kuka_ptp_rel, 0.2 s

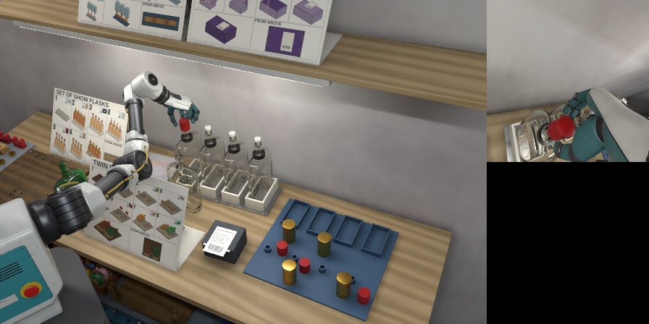R joints 53 44 56 -10 -103 66, 435 -690 305, 0 0 -100, -23 -97 0, 49, tips 14 14 124, 24 79 125, 6 78 125, -10 42 60, -22 40 54. Torso joints 381. Base. Camera -962 -173 1328, 67 -36 -65, -53 -85 -8

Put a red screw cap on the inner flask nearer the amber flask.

GRIP(48.8)
SET_ring({ring_x 0.0, ring_y -1.4, ring_z 3.2})
SET_little({little_x 0.8, little_y -0.7, little_z 2.7})
